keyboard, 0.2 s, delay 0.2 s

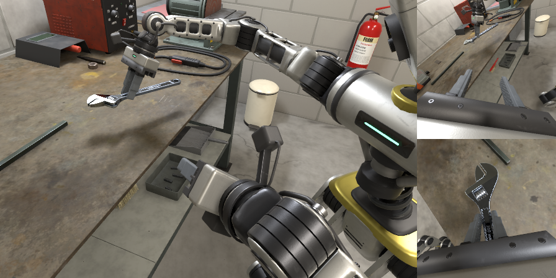R -207 405 766, -36 88 -32, -67 0 74, 22. L 13 312 336, -37 41 83, 83 55 10, 60. Camera 502, 4 59 81, 100 -7 0

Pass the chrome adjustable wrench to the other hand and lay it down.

R> a1 r3 s18 e8 x22 L> a5 f8 w9 k1 q1 j5
